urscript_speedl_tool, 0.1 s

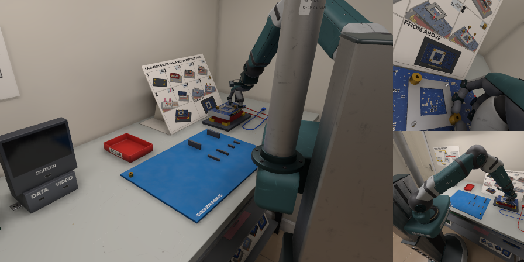R 188 412 1120, 0 100 0, -21 0 98, 0, tips 10 37 107, 26 55 108, 6 44 69. Base. Camera 478, 1 43 90, 100 -2 0

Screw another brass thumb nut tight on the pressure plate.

speedl(in_tool([0.000, 0.000, 0.000, 0.00, 0.00, 0.00]), a=5)
rq_move(254)
set_thumb([0.011, -0.002, -0.003])
set_index([0.000, 0.000, 0.000])
set_middle([0.000, 0.000, 0.000])
set_base([0.000, 0.000, 0.00])
